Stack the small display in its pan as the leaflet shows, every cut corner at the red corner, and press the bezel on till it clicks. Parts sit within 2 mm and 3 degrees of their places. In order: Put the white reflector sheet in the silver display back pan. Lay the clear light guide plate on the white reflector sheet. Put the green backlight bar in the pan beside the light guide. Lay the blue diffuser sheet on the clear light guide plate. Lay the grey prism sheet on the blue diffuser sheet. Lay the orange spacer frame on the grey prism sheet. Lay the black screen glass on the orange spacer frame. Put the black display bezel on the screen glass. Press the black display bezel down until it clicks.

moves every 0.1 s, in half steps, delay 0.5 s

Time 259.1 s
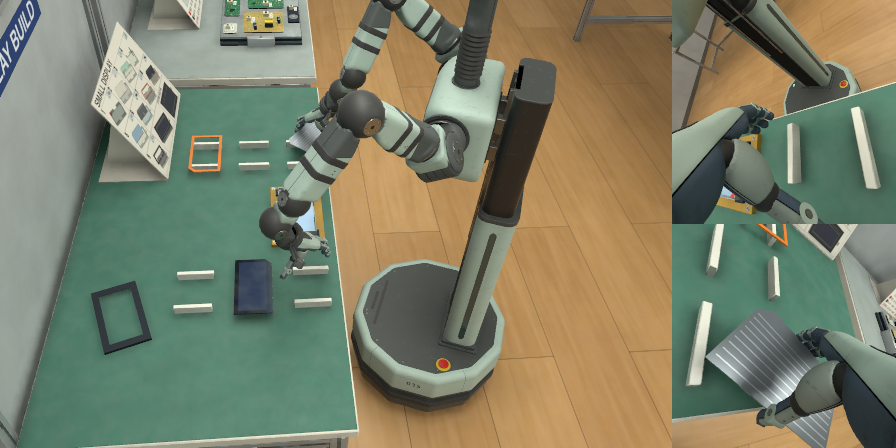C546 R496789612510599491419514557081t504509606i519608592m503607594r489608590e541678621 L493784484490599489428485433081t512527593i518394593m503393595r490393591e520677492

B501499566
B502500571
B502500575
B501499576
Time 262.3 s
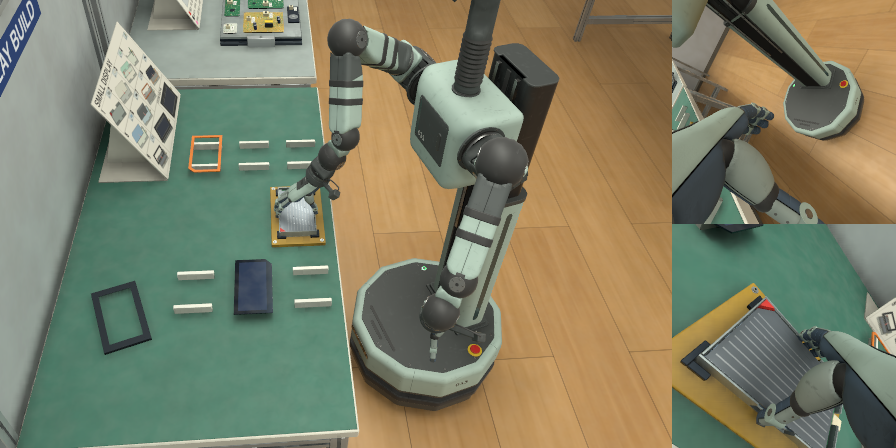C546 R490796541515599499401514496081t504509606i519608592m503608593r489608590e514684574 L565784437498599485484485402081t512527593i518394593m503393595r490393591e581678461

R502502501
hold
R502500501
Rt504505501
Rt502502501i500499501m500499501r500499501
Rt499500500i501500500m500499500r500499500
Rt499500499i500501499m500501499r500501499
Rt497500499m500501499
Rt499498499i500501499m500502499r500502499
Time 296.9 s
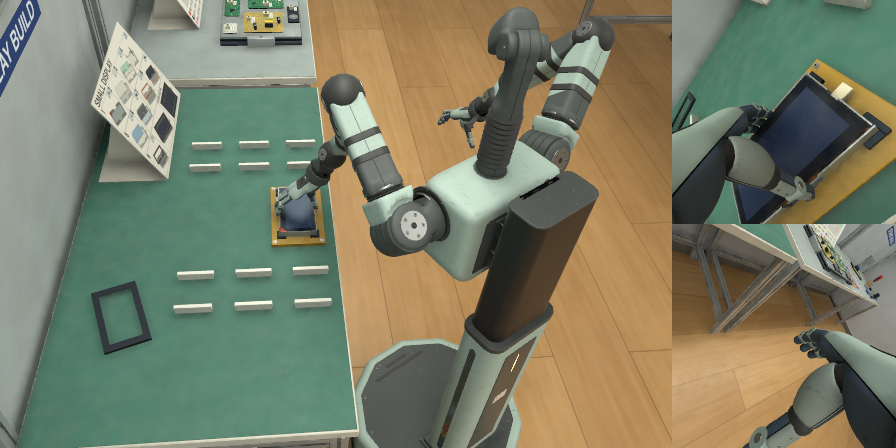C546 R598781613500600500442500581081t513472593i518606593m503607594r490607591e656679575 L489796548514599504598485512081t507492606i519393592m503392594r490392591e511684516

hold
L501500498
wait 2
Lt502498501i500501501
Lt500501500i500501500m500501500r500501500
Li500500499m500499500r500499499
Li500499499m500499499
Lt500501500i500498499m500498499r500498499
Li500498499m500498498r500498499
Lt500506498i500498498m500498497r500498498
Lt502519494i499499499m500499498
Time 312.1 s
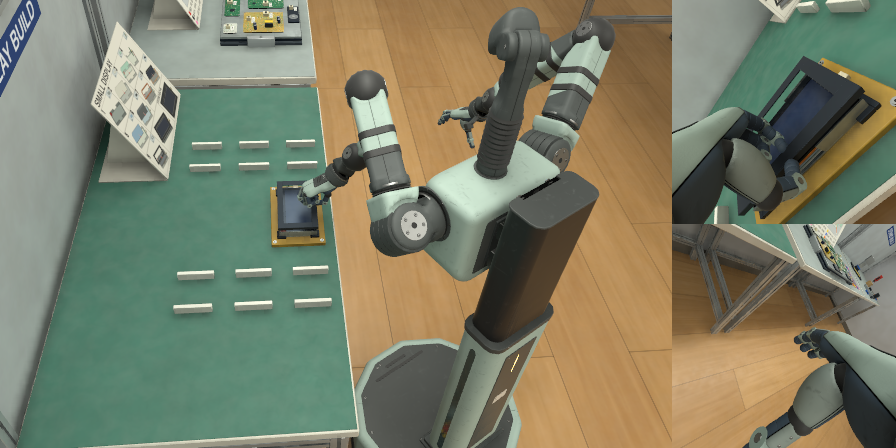C546 R598781613500600500442500581081t513472593i518606593m503607594r490607591e656679575 L496794546496600497599505512005t515474590i515451591m505462553r492464547e523687523

L499500496
L499500496501500498500
L501500498499500496500
L500500498499500496500
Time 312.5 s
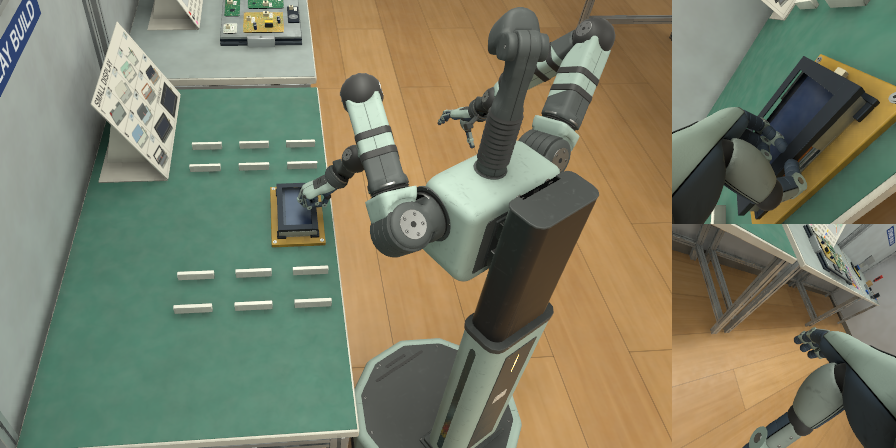C546 R598781613500600500442500581081t513472593i518606593m503607594r490607591e656679575 L496795546496600497599505512005t515474590i515451591m505462553r492464547e521689523

L500500498501500498500
L500500498501500498500
hold
hold
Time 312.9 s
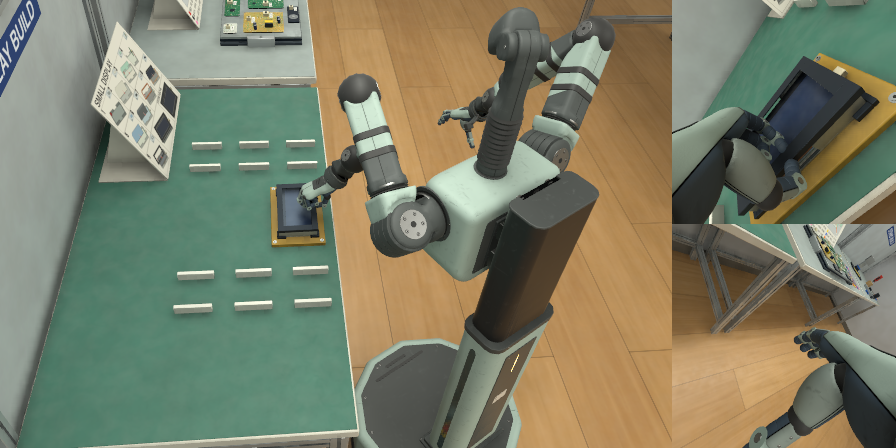C546 R598781613500600500442500581081t513472593i518606593m503607594r490607591e656679575 L496795546498600497599503512005t515474590i515451591m505462553r492464547e520688522

hold
hold
L499500496
L499500494
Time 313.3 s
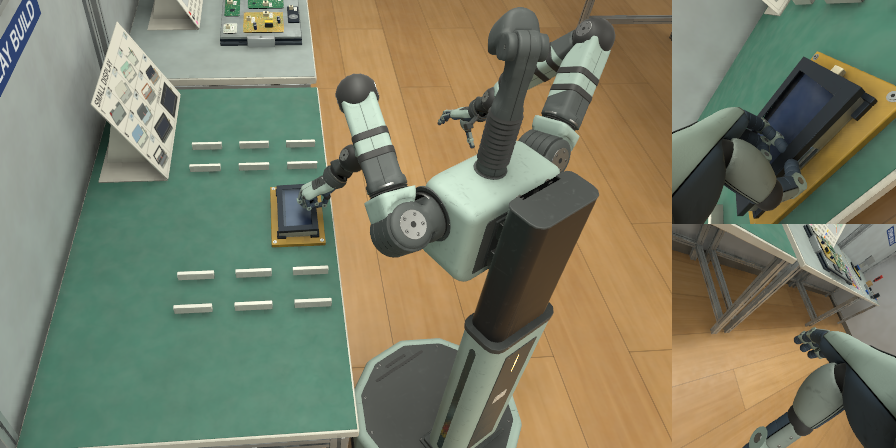C546 R598781613500600500442500581081t513472593i518606593m503607594r490607591e656679575 L496796546500600497599501512005t515474590i515451591m505462553r492464547e519688522

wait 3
L500500498t500497499i500503498
Lt499500500i500501500
Lt500501500i500499500
hold
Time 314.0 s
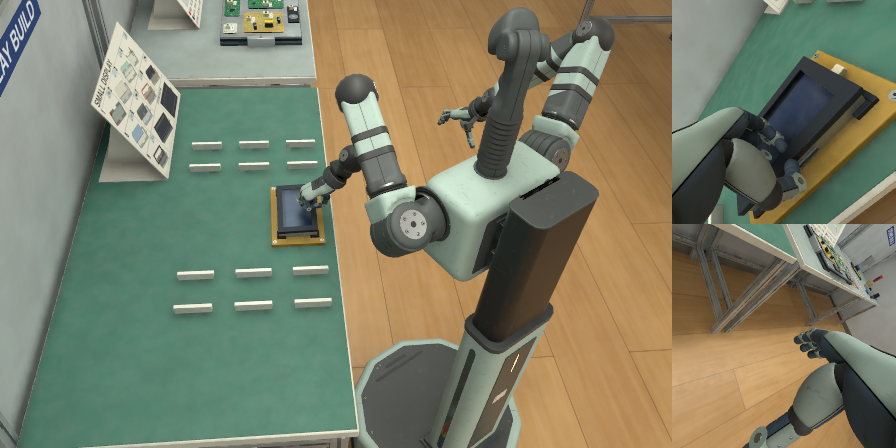C546 R598781613500600500442500581081t513472593i518606593m503607594r490607591e656679575 L496796546500600497599501512005t515474590i515451591m505462553r492464547e518688522

Lt500501500i500499500
Lt500502500i500499500
Lt500506501i500495500
Lt500508501i499491499m500501504r500501504
Lt500505500m500500505r500501505
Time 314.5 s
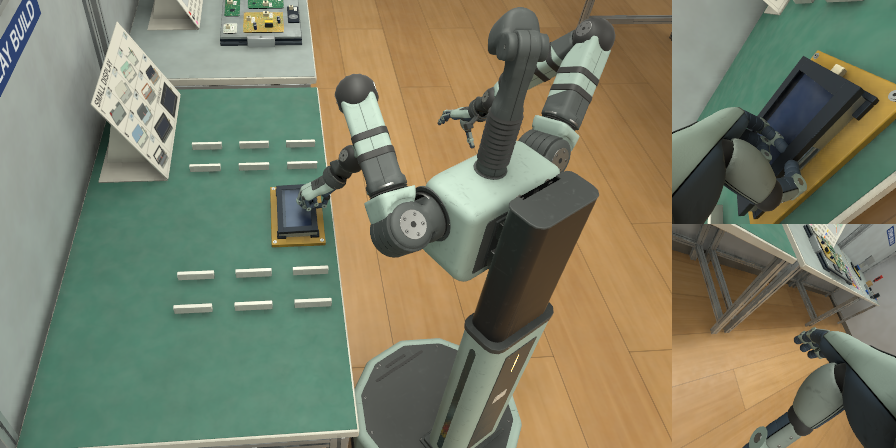C546 R598781613500600500442500581081t513472593i518606593m503607594r490607591e656679575 L496796546500600497599501512007t514475590i515449592m505462553r492464547e518688522

Lt500501499i499495500m500500505r500500506
Lm500500505r500501505
Lm500501504r500501504
L499492496m500501503
L497480497m500500502
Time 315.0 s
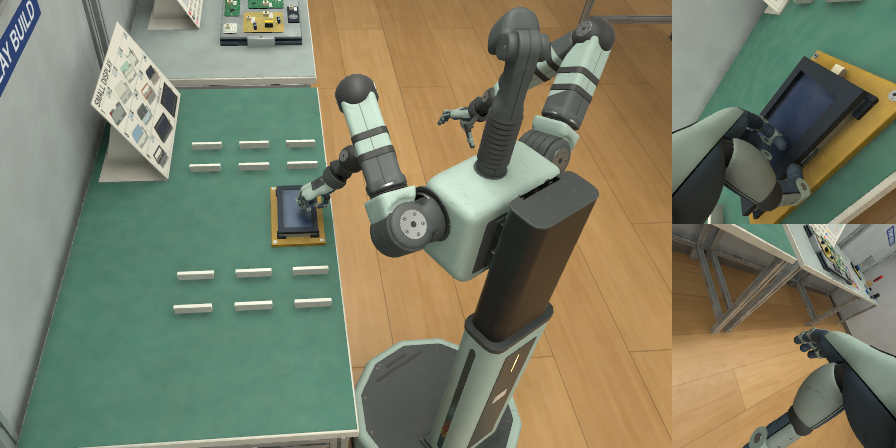C546 R598781613500600500442500581081t513472593i518606593m503607594r490607591e656679575 L496796546499600497599501512016t514482591i515443591m505463555r492465548e518688522

L485470498502502500500
L465466499504504499500
L454472499504504499500e468484471
L456484499504504499500
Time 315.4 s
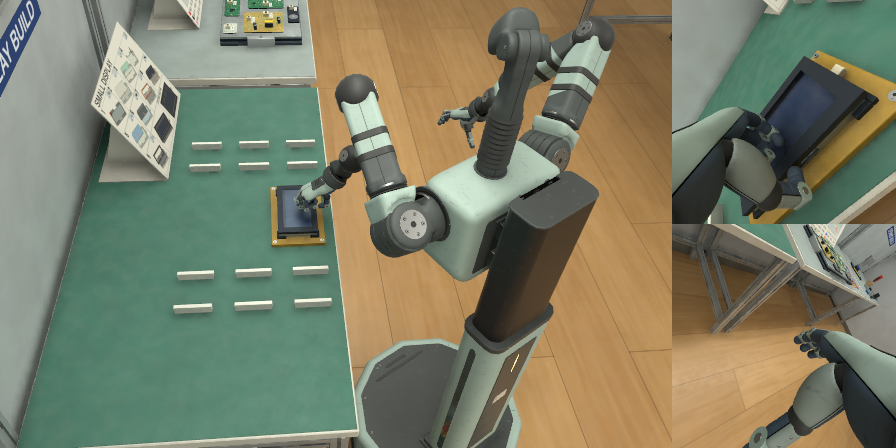C546 R598781613500600500442500581081t513472593i518606593m503607594r490607591e656679575 L496796546499600497599501512018t514481590i514440592m505463561r492466555e518688522

L469492500
L487496499
hold
hold
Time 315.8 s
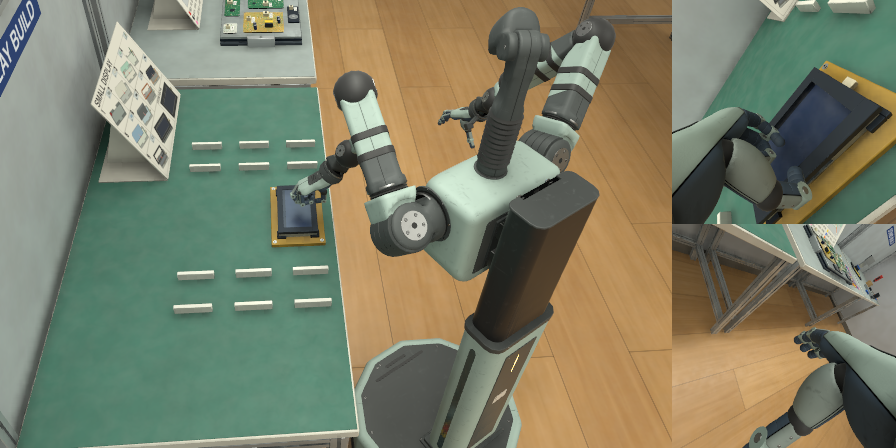C546 R598781613500600500442500581081t513472593i518606593m503607594r490607591e656679575 L491790546500600499599500510018t514481590i514440592m505463562r492466555e514683516

hold
Lt500500501i500499502m500500501
Lt500504507i499493508m499500510r500501505
Lt500515513i501482513m499492527r499500521
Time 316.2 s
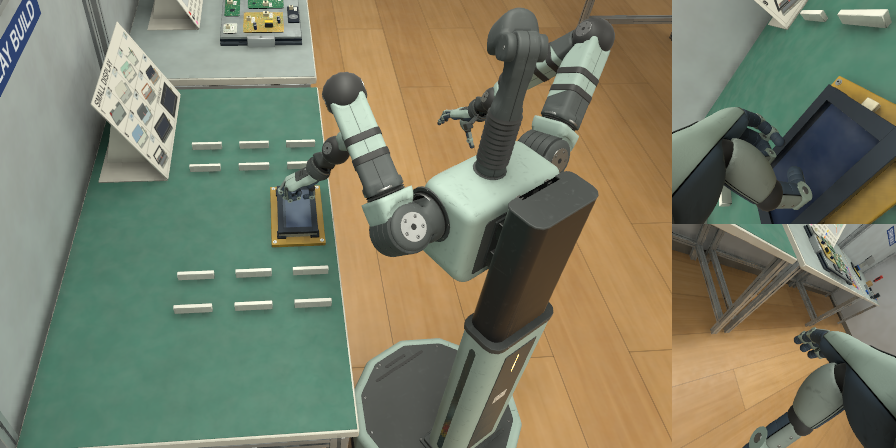C546 R598781613500600500442501581081t513472593i518606593m503607594r490607591e656679575 L485788546500600500600500509018t514481590i514440592m505463562r492466555e512682514

Lt499524512i502477510m498468539r498478542
Lt499525506i504481505m499449532r497448542
Lt499516501i502491501m499455517r499448526
Lt499507499i502495499r500467507
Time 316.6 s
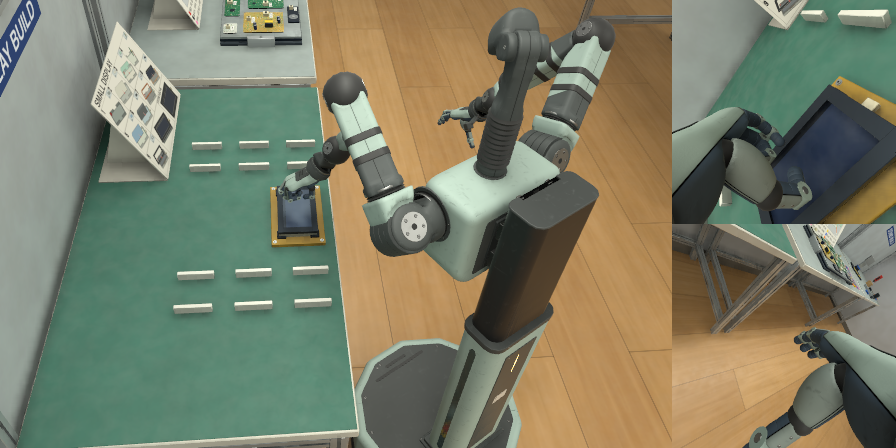C546 R598781613500600500442500581081t513472593i518606593m503607594r490607591e656679575 L485788546500600500600500509019t514482592i514438595m505464565r492466556e512683514

Lt499502499m500490499r500485498
Lr500492498
Lt500501500
hold
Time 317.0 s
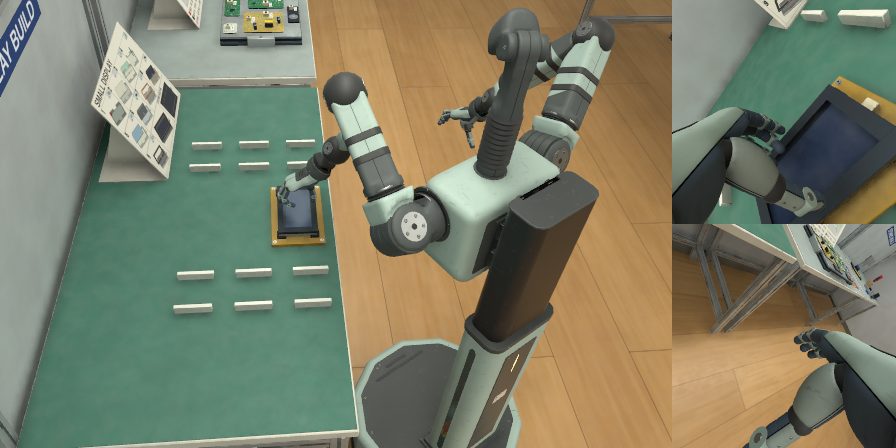C546 R598781613500600500442500581081t513472593i518606593m503607594r490607591e656679575 L486788546500600500600500509080t513508604i517413605m504420606r489426604e512683514

hold
hold
L500502498t500499500i500499500m500502500r500502500
L500506498500500502500t500496501i500502500m500505500r500506500
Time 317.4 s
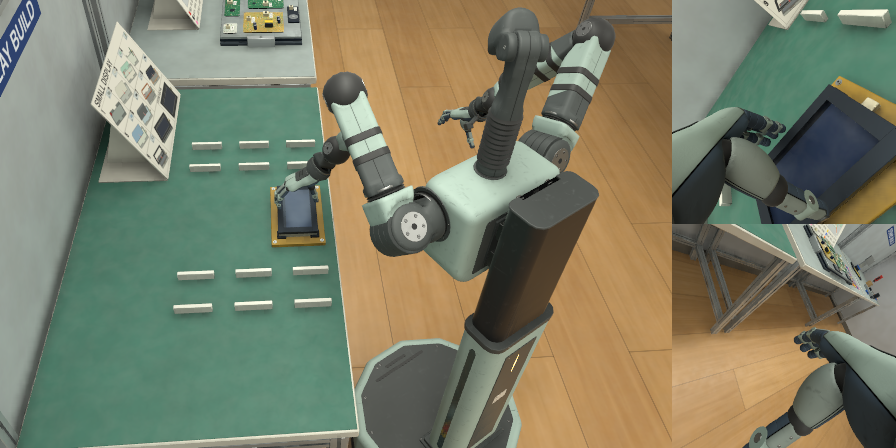C546 R598781613500600500442500581081t513472593i518606593m503607594r490607591e656679575 L486788546500600500600500509081t513510603i517414605m503410605r490411602e512683514

L500508498t500496501m500506500
L499508496t500492502i500501500m500502500
L499510496t500483503i500506502m500503501
L501512496t500499500i501500500m500501500
L501512498
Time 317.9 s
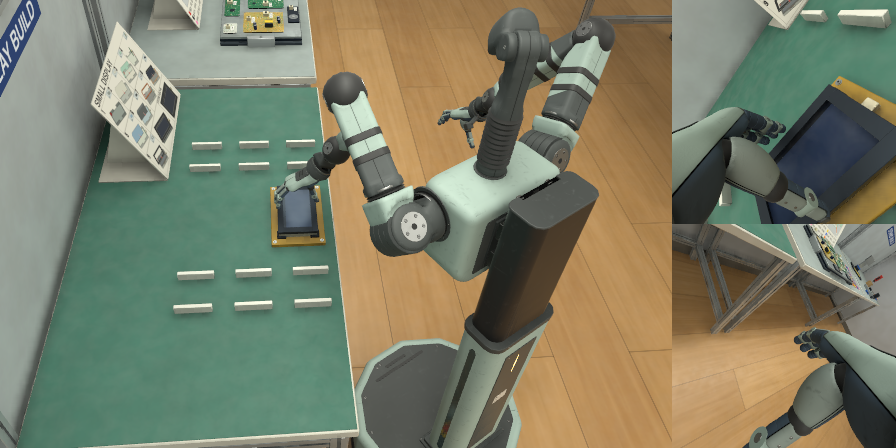C546 R598781613500600500442500581081t513472593i518606593m503607594r490607591e656679575 L486789546500600500600500509081t513510603i517414605m503411605r490411602e512683515

L500512498i500498499
L501514498t500498500m500501500
L502518500t500490501i500501500m500503501
L502522500
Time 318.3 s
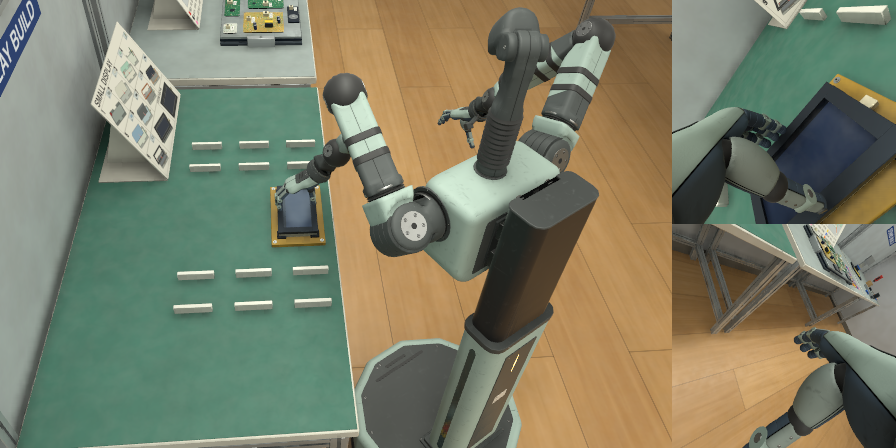C546 R598781613500600500442500581081t513472593i518606593m503607594r490607591e656679575 L485791546499600500600501509070t513499606i517418606m504416605r490416602e512685516

L501526498t500493501i500499500m500502501
L501526498500502500500t501496501i500497499m501501501
L503528497t501497501i500496499
Lt501498501i500496499m501500501
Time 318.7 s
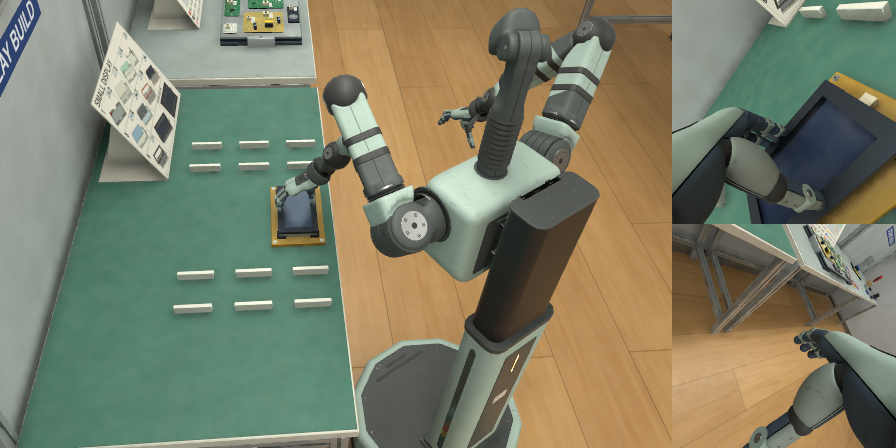C546 R598781613500600500442500581081t513472593i518606593m503607594r490607591e656679575 L485792546498600500600502509072t512502605i517420607m503417605r490416602e512686517

hold
Lt501496500i500497499
Lt501492501i501500500m501501501
L506524499t501490501i500502500
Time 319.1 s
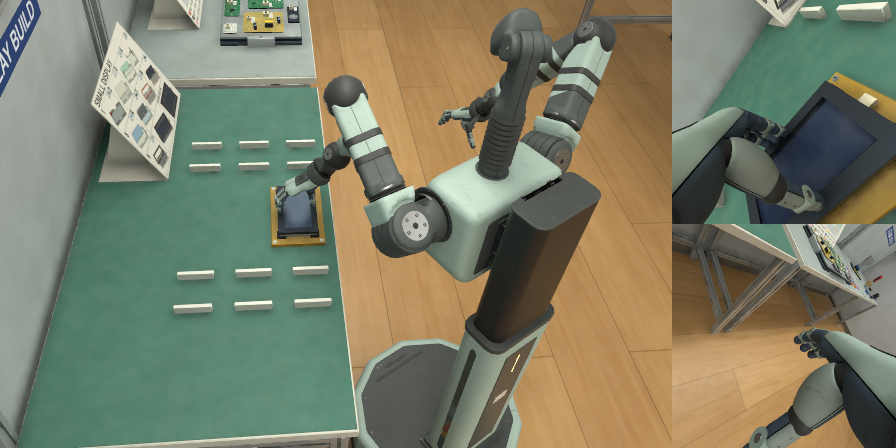C546 R599781613500600500442500581081t513472593i518606593m503607594r490607591e656679575 L485792546498600501600502509072t512503605i517420607m503418605r490416602e512686517

L506506499t501491501
L506482499t501494501i500499500m501500501
L508444498t500497500i500497499
L516412496t500508499i501494498m500498500
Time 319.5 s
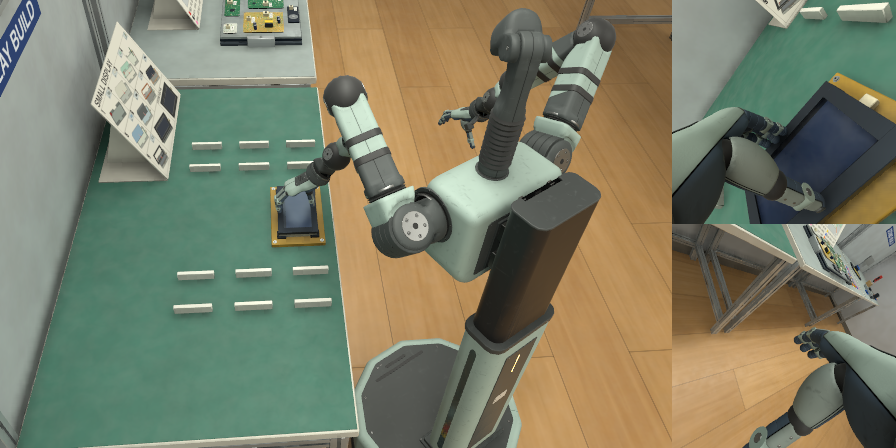C546 R598781613500600500442500581081t513472593i518606593m503607594r490607591e656679575 L485792546498600501600502509073t512503605i517419607m503419605r490416602e511686517

L526404496
L531414499
L527436499
L519458501
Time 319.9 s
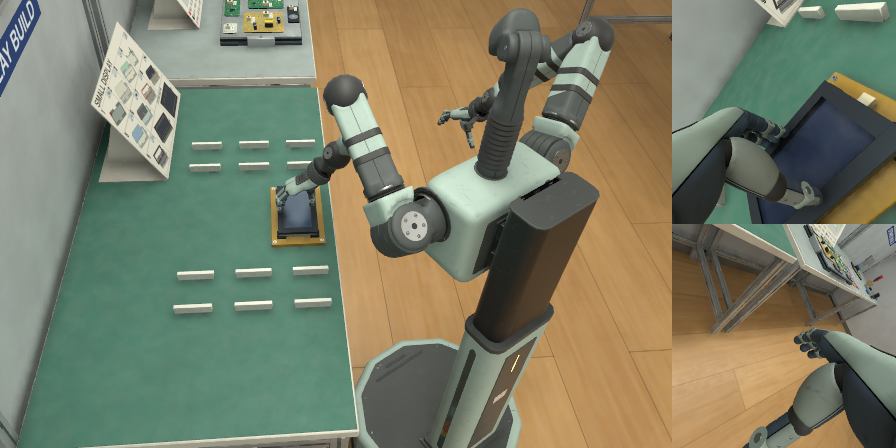C546 R598781613500600499442501581081t513472593i518606593m503607594r490607591e656679575 L485789547499600500600501508065t513497606i517421607m504419606r490416602e513682514

L510480500
hold
hold
hold
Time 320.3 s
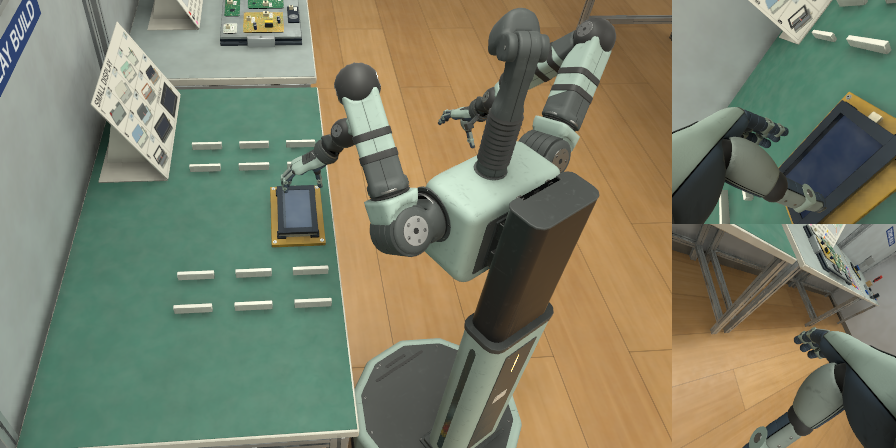C546 R598780613500600500442500581081t513472593i518606593m503607594r490607591e656679575 L491770546498600501600502508074t513505605i518420607m504417605r490416602e520670505

hold
hold
hold
hold
